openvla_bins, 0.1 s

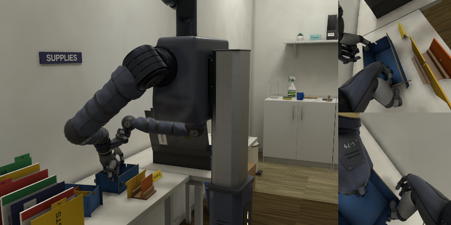R -265 256 1671, 14 98 14, -99 12 11, 21, tips 17 22 106, 17 71 107, 6 43 74, -10 40 66, -21 39 60. L -238 305 1520, 8 97 -22, -20 -20 -96, 34, tips 17 -22 107, 20 -35 72, 4 -107 125, -8 -99 124, -21 -39 60. Base. Camera 577, -1 -99 -15

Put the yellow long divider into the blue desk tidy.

128 128 127 128 128 128 55 128 128 128 128 128 128 128 128 128 128 128 128 128 128 128 128 128 127 128 128 128 89 128 128 128 128 128 128 128 128 128 128 128 128 128 128 128 128 128 128
